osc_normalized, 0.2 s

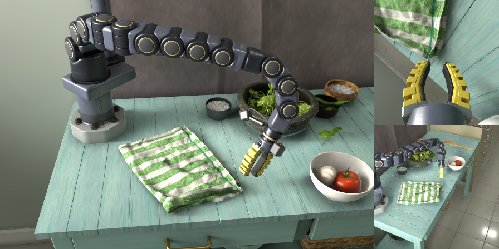R 492 83 57, -16 -45 -88, 32 82 -48, 24. Camera 792 -528 669, -52 62 -58, 77 64 0

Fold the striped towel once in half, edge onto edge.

[-0.001, 0.036, 0.162, 0.141, -0.060, 0.000, 0.28]
